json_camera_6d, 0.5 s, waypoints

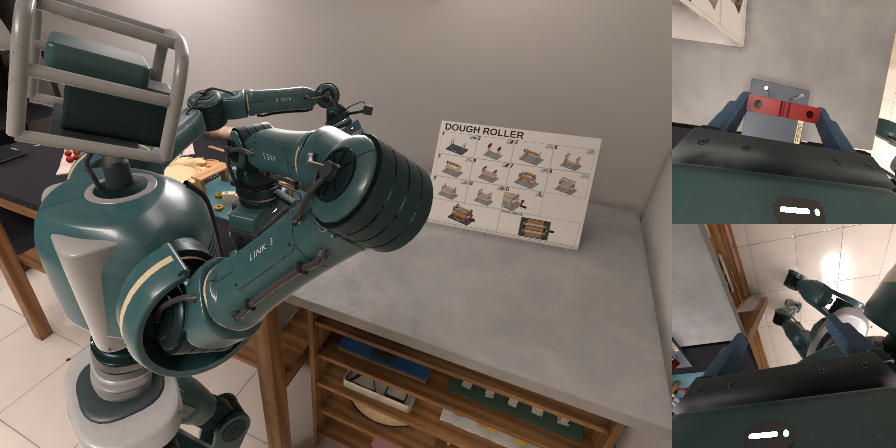R -117 66 732, 0 85 52, -38 48 -79, 110. L 68 -150 1161, 44 86 26, -48 46 -75, 89. Base. Camera 1573, 0 -85 -52
{"right": {"position": [-0.117, 0.066, 0.732], "rotation": [0.927, 0.195, -0.321, -0.376, 0.481, -0.792], "gripper": 0.110}, "left": {"position": [0.068, -0.150, 1.161], "rotation": [0.761, -0.207, -0.615, -0.476, 0.465, -0.746], "gripper": 0.089}, "base": [0.000, 0.000, 0.000]}

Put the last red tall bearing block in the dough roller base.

{"right": {"position": [-0.117, 0.066, 0.732], "rotation": [0.927, 0.194, -0.321, -0.376, 0.481, -0.792], "gripper": 0.110}, "left": {"position": [0.095, -0.132, 1.153], "rotation": [0.766, -0.210, -0.608, -0.468, 0.466, -0.751], "gripper": 0.079}, "base": [0.000, 0.000, 0.000]}
